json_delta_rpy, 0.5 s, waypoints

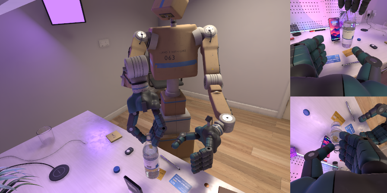R 708 -271 240, 23 9 -97, -3 100 8, 14, tips 0 -28 180, 43 12 184, 14 12 184, -14 12 184, -43 12 184. L 702 -120 113, 42 -89 -17, -90 -43 0, 92, tips 0 60 180, 43 -57 184, 14 -57 184, -14 -57 184, -43 -57 184. Camera 1176 -300 639, -90 5 -44, 9 99 -8

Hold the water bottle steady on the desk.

{"right": {"position": {"x": 10.7, "y": 95.7, "z": -8.0}, "rotation": {"roll": 0.2, "pitch": -0.6, "yaw": 6.6}, "grip": 0.00, "thumb": {"thumb_x": 0.0, "thumb_y": 23.6, "thumb_z": -8.9}, "index": {"index_x": 0.0, "index_y": -10.8, "index_z": -4.2}, "middle": {"middle_x": 0.0, "middle_y": -10.8, "middle_z": -4.2}, "ring": {"ring_x": 0.0, "ring_y": -10.9, "ring_z": -5.2}, "little": {"little_x": 0.0, "little_y": -10.8, "little_z": -4.2}}, "left": {"position": {"x": -0.2, "y": -0.1, "z": 0.0}, "rotation": {"roll": 0.0, "pitch": 0.0, "yaw": -0.1}, "thumb": {"thumb_x": 0.0, "thumb_y": 0.6, "thumb_z": 0.0}, "index": {"index_x": 0.0, "index_y": -0.4, "index_z": 0.0}, "middle": {"middle_x": 0.0, "middle_y": -0.4, "middle_z": 0.0}, "ring": {"ring_x": 0.0, "ring_y": -0.4, "ring_z": 0.0}, "little": {"little_x": 0.0, "little_y": -0.4, "little_z": 0.0}}}
